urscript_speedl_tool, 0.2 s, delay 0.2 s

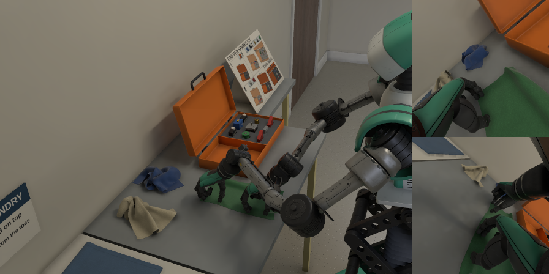R 107 1023 1216, 0 100 -1, -92 0 39, 41, tips 15 18 125, 24 75 125, 6 75 125, -10 40 66, -21 39 59. L -42 1022 1297, -2 100 -3, 91 1 -40, 41, tips 15 -19 124, 24 -75 125, 6 -76 125, -10 -40 66, -21 -39 60. Base. Camera 1838, -3 51 86, 100 6 0

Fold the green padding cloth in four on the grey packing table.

speedl(in_tool([0.001, 0.012, 0.000, 0.00, 0.00, 0.00]), a=5) # right
rq_move(255) # right
set_thumb([0.015, 0.110, -0.044]) # right
set_index([-0.007, -0.058, -0.017]) # right
set_middle([-0.005, -0.057, -0.020]) # right
set_ring([0.000, 0.000, -0.005]) # right
set_little([0.002, 0.000, -0.005]) # right
speedl(in_tool([0.000, 0.010, -0.004, 0.00, 0.00, 0.00]), a=5) # left
rq_move(255) # left
set_thumb([0.010, -0.111, -0.047]) # left
set_index([-0.008, 0.060, -0.015]) # left
set_middle([-0.005, 0.056, -0.018]) # left
set_ring([0.000, 0.000, -0.005]) # left
set_little([0.006, 0.002, -0.014]) # left
set_base([0.000, 0.000, 0.00])
